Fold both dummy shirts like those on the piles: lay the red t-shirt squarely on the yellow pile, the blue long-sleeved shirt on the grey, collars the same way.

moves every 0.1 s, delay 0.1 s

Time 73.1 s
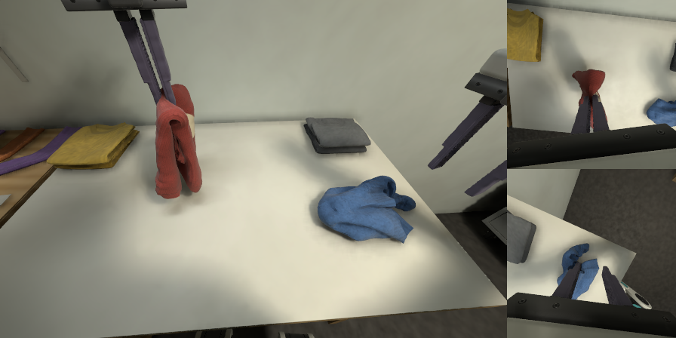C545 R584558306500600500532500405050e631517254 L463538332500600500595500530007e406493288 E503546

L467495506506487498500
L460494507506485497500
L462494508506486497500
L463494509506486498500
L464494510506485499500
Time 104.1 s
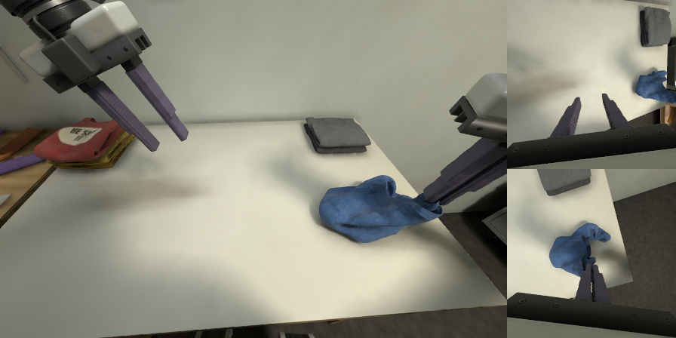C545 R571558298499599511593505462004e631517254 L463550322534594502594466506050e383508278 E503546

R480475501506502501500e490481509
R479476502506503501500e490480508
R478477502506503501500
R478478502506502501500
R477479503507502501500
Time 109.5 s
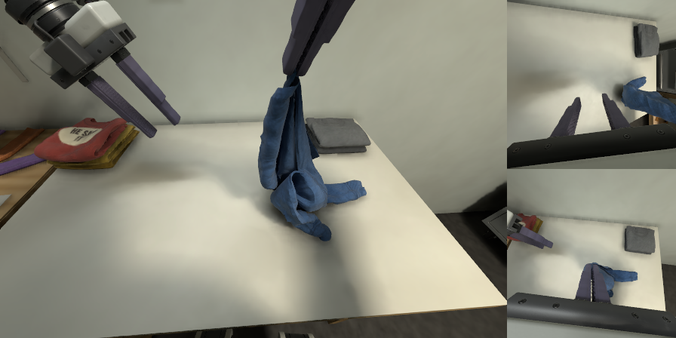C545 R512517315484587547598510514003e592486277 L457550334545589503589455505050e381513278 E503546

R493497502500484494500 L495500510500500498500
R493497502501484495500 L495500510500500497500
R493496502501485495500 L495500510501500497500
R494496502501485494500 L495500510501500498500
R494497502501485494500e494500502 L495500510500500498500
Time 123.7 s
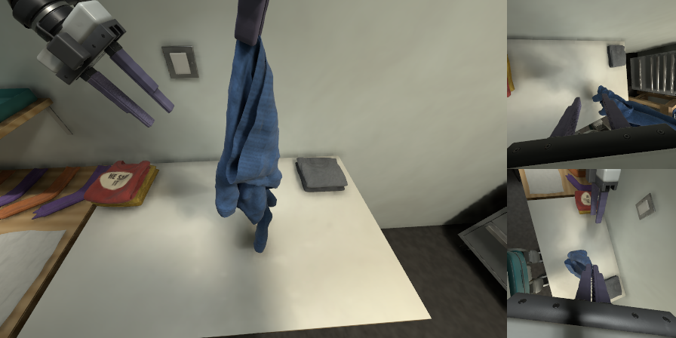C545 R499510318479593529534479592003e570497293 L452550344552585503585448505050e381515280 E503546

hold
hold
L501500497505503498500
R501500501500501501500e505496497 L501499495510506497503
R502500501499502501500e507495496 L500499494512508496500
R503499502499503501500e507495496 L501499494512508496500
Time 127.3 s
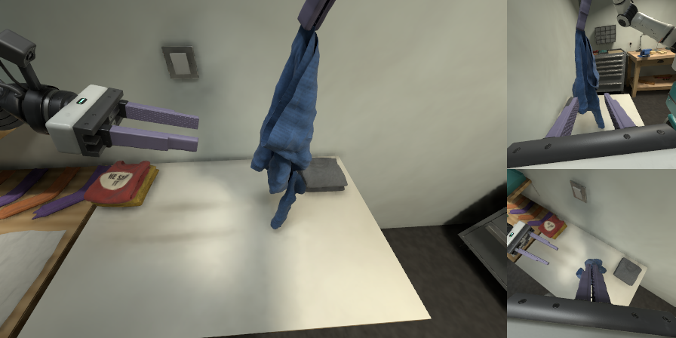C545 R520510337470589534587511549003e591498287 L477548325594529516517500401060e366535256 E503546

R500500500 L500500500
hold
hold
hold
hold
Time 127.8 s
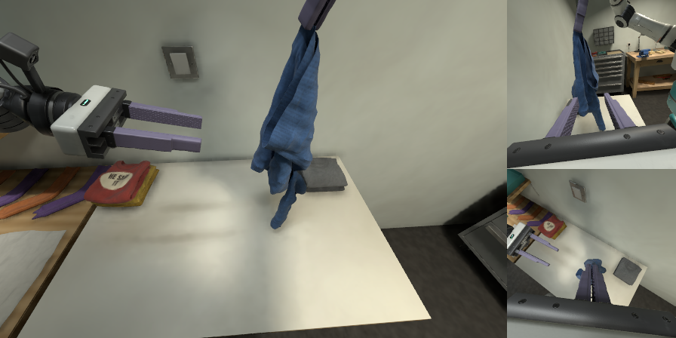C545 R520510337470589534587511548003e591498287 L477548325594529516517500401060e366535256 E503546

hold
hold
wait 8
L513502501500502500500
L525505502500503500497
Re500501500 L530506503500503499500e510498524
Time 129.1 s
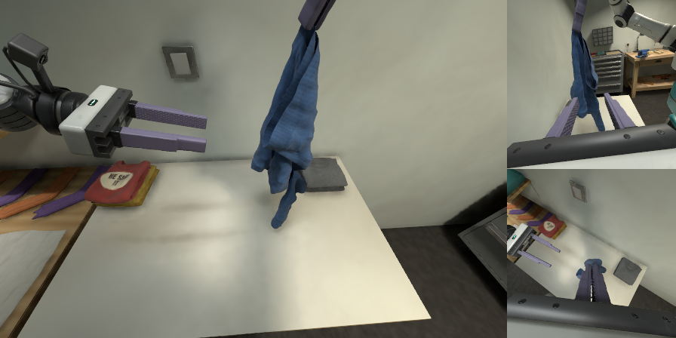C545 R520510337470589534587511548003e592498287 L483549325595529514514500401060e368535261 E503546

L528506503500502499500
L525505503501502499500
L524505502501503500497
L522505502500503500500
L521505502500502499500
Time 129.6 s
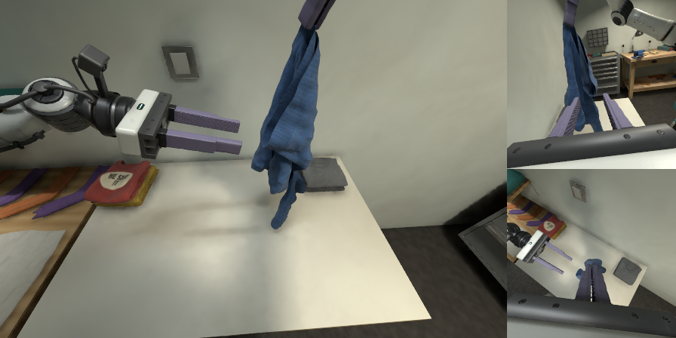C545 R520510337470589534587511548003e591498287 L497551327596528509509500400054e374535273 E503546

L519505502500501499500
L518504502
L517504502
L516504501
L515504501
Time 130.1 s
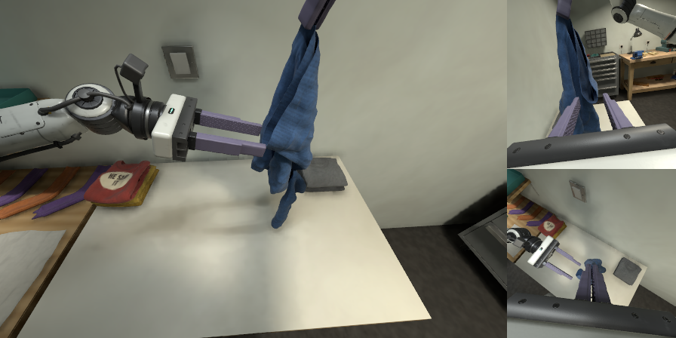C545 R520510337470589534587511548003e591498287 L507554328596527508508500400054e379535281 E503546

L514503501
L512503501
L510503501
L506502500
hold
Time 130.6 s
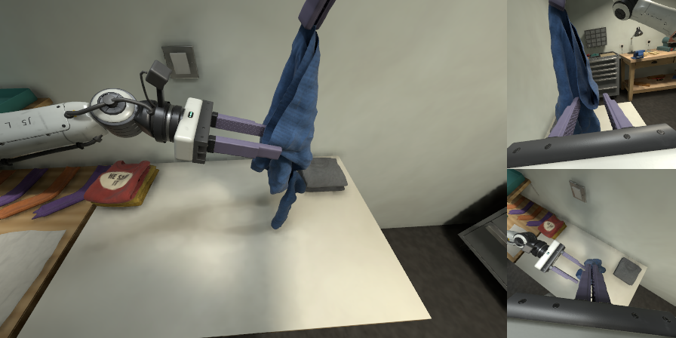C545 R520510337470589534587511548003e591498287 L513555328596527508508500400054e383535285 E503546

L500500500
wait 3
L500500500500500500486
hold
L500500499
hold
hold
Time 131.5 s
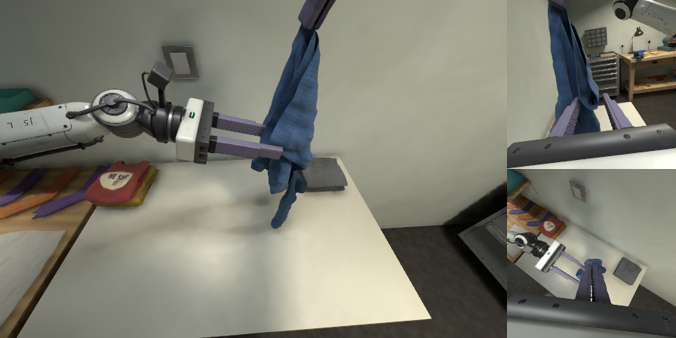C545 R520510337470589534587511548003e591498287 L513555328596527508508500400041e383535285 E503546

hold
L500500500500500500486
hold
hold
hold
L500500499500500500490
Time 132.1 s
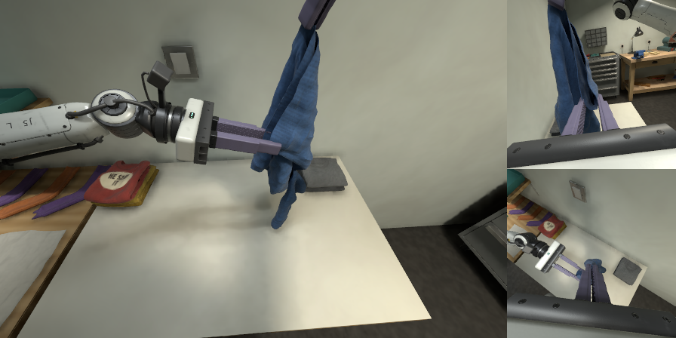C545 R520510337470589534587511548003e591498287 L513555328596527508508500400026e383535285 E503546

L500499499500500500490
L500499499500500500496
hold
hold
hold
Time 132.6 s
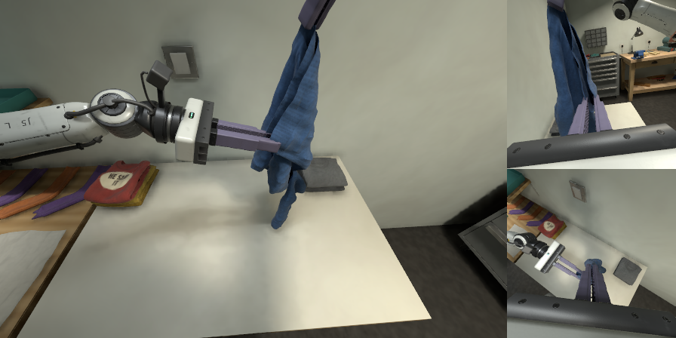C545 R520510337470589534587511548003e591498287 L513555328596527508508500400012e383535285 E503546

L500500500500500500494
L500500500500500500494
L500500499500500500495
hold
hold
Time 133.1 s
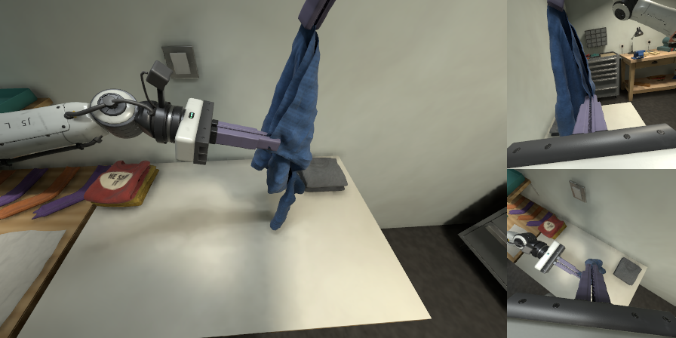C545 R520510337470589534587511548003e591498287 L513555327596527508508500400003e383535285 E503546

hold
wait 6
R500499499496506502500 L493496500500500503500
R500499498493511503500 L485492500500500505500
R499499498492513503500 L482490500499500506500e494481491
R499499498491514503500e495490496 L483490499499501506500
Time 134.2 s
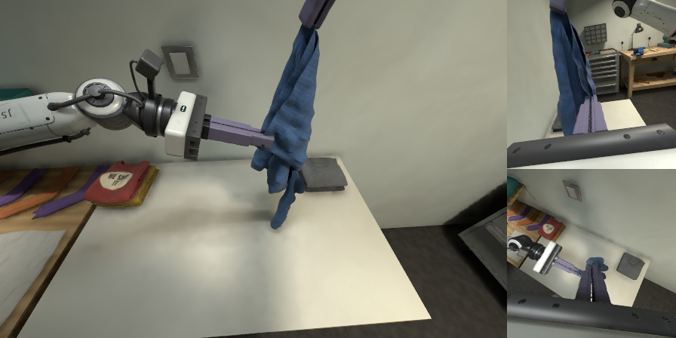C545 R520510337471591530592517535003e589496287 L508552327594533508508500400003e381530282 E503546

R500500498491514504500e498487493 L484490499500501506500
R500499498492513504500 L484490499500500506500
R500499498492513504500 L485490500499500507500
R499499498491513504500 L485489501499500507500
R500500498491514503500 L486489500500501506500
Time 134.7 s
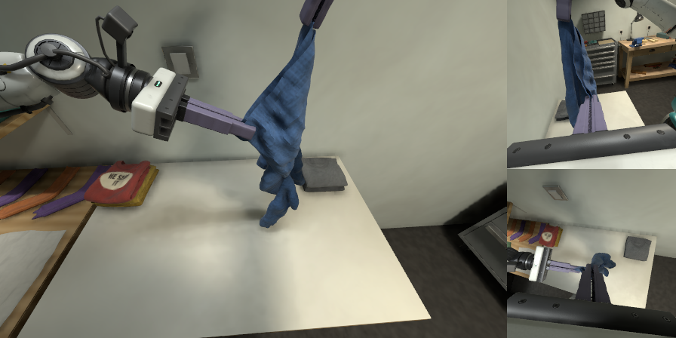C545 R520510336471593522596528507003e587493285 L499547327589544507507500400003e378523278 E503546

R500499498492514503500 L486489499500501506500
R500499497492513504500 L486488499499500506500
R500499497492513504500e498495497 L487488500499500506500
R500500499491513503500e498493494 L488488500500500506500
R499499498491513504500 L488488500500500506500
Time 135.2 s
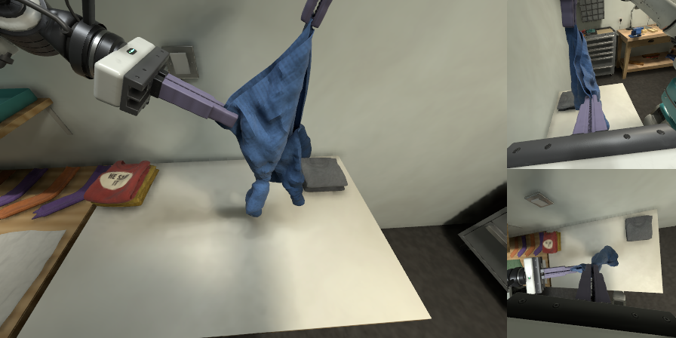C545 R520509335470594515592533477003e585490284 L491540327584554506507501400003e378518276 E503546

R499499498492513504500 L488488499499501506500
R500499498492514503500 L489488500499501506500
R500499498491514503500 L490488500500500506500
R500499498492513504500 L490488500500500505500
R500500498492513504500 L490487500500500505500
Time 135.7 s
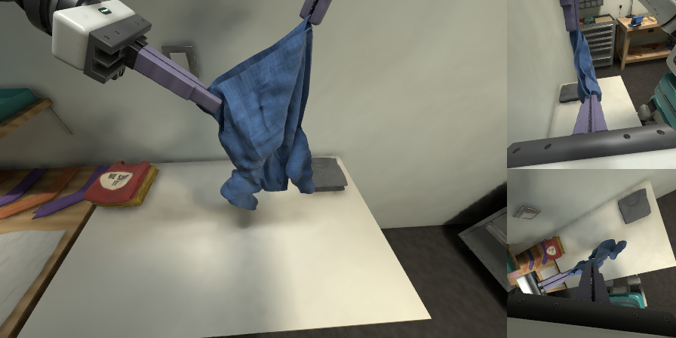C545 R520509333466594508580533449003e584490285 L485534327578563505506500400003e379513275 E503546

R500500498491513504500 L490487500500500505500
R500499498491513504500 L490487500500500505500
R500499498492514503500 L490487500499500505500
R500499498492514503500 L491486500499500505500
R500499498492513504500 L492486499500500505500
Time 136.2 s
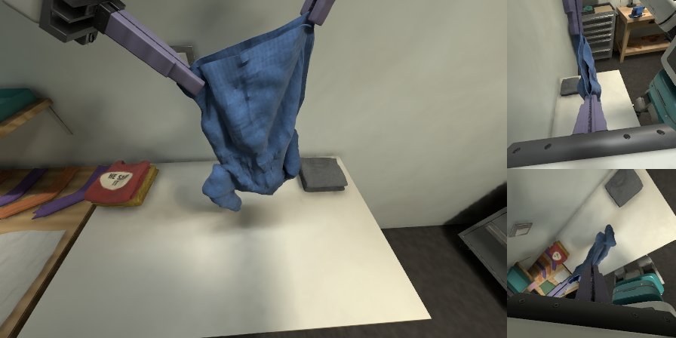C545 R520508332461592502561527426003e585491285 L480526327571570505506500400003e382508276 E503546

R500500498491513504500 L491486500500500505500
R500499498491513504500 L491485500500500505500
R500499498492513504500e506499497 L492485500499500505500e508485500
R500499498492514504500 L493485500499500505500
R500499497492514503500 L493485500500500506500
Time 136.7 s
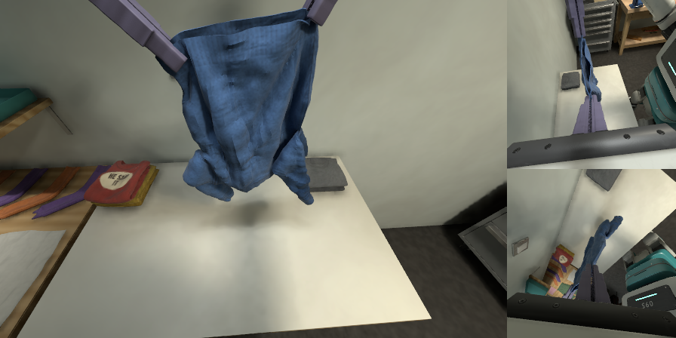C545 R519508331454589498538518409003e588491284 L475518327564576504506500400003e385501276 E503546

R500499498491513503500 L493485500500500506500
R500499498491513504500 L493485500500500505500
R500500499492513504500 L494485500500500505500
R500500498492513504500 L494484500500500505500
R500499498492513503500 L495485500500500505500
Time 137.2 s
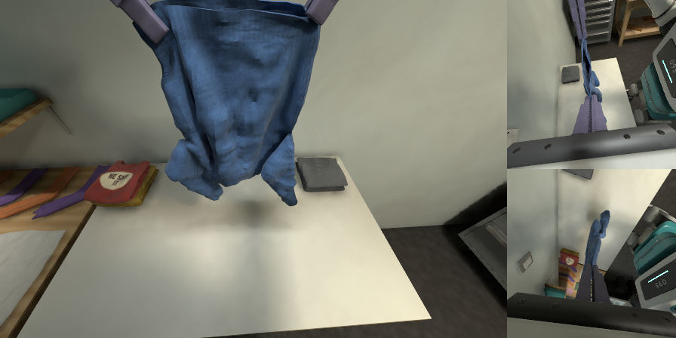C545 R519508330448585496513504401003e592493283 L472510327556583504506500400003e391495277 E503546

R500499499495508502500 L497490500
hold
hold
hold
hold
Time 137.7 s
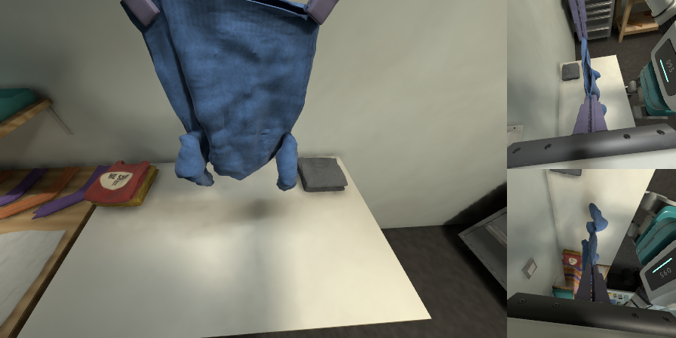C545 R519507330446584497506500400003e593493283 L471507327554584504506501400003e393493278 E503546

hold
hold
hold
hold
hold
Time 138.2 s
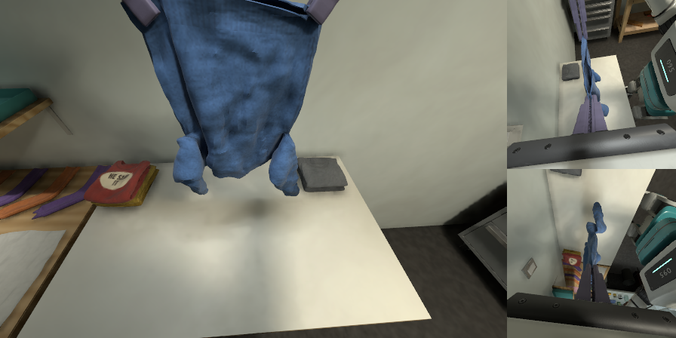C545 R519507330446584497506500400003e593493283 L471507327554584504506501400003e393493278 E503546

hold
hold
hold
hold
hold
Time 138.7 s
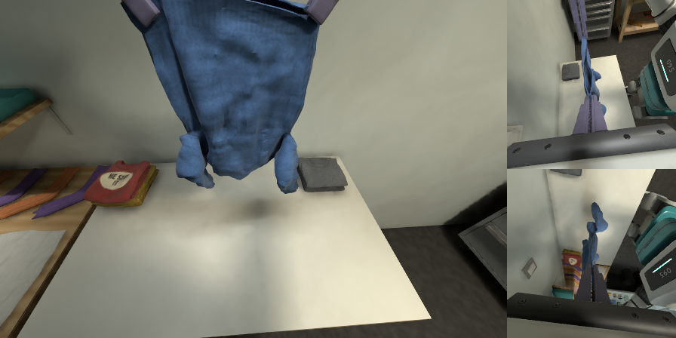C545 R519507330446584497506500400003e593493283 L471507327554584504506501400003e393493278 E503546

hold
hold
hold
hold
hold
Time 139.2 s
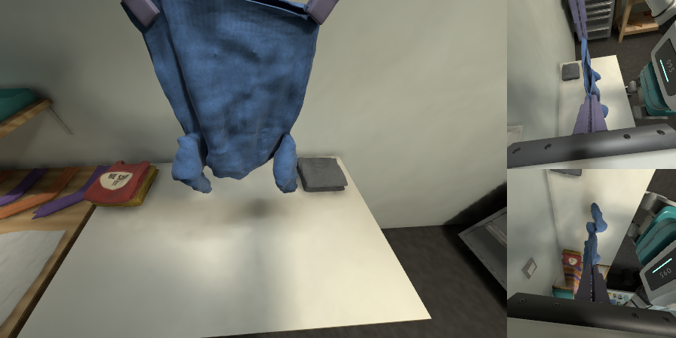C545 R519507330446584497506500400003e593493283 L471507327554584504506501400003e393493278 E503546

hold
hold
hold
hold
hold
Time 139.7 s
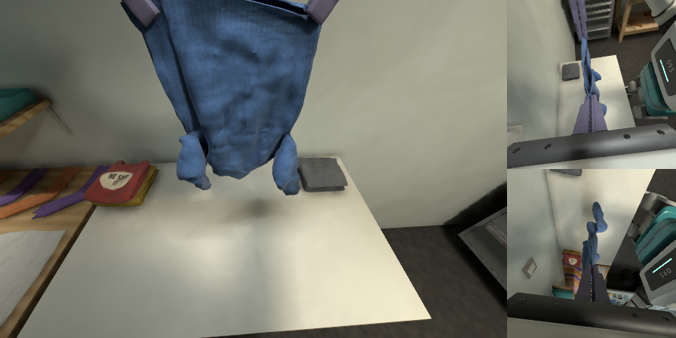C545 R519507330446584497506500400003e593493283 L471507327554584504506501400003e393493278 E503546

hold
hold
hold
hold
hold
hold
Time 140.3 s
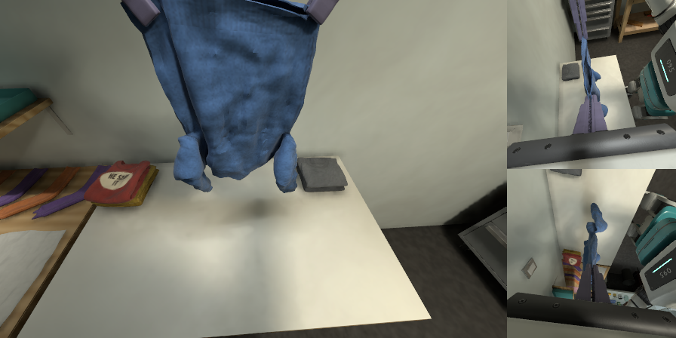C545 R519507330446584497506500400003e593493283 L471507327554584504506501400003e393493278 E503546

hold
hold
hold
hold
hold
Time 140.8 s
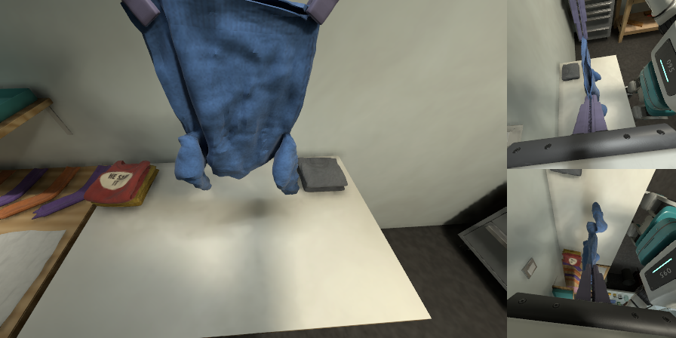C545 R519507330446584497506500400003e593493283 L471507327554584504506501400003e393493278 E503546

B500500506
B500500520
R499500500 L499500500 B500500535
B500500540
L498500500 B500500532
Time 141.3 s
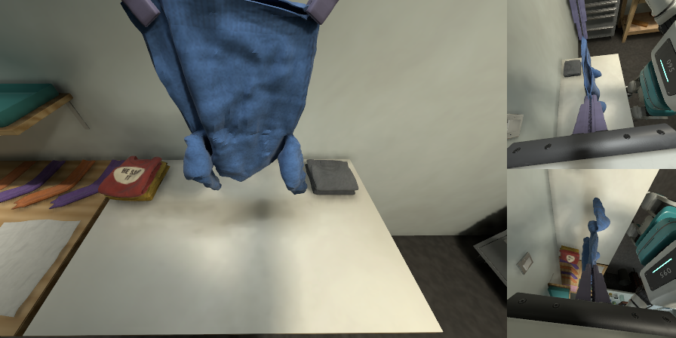C545 R519508330446584496506500400003e593493283 L471507327554584504506501400003e393493277 E503546

B500500515
L502500500
hold
hold
hold
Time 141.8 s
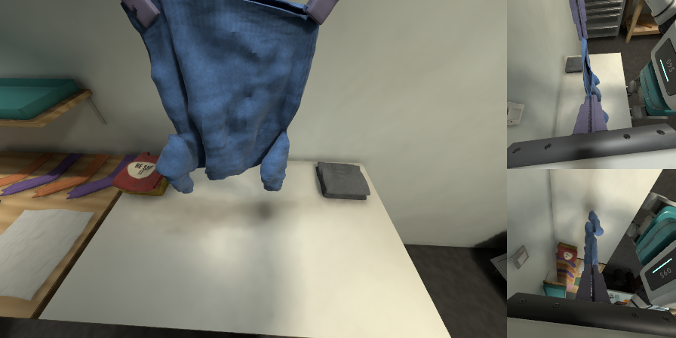C545 R519508330446584497506500400003e593493283 L471507327554584504506501400003e393493278 E503546

hold
hold
hold
L500500500
hold
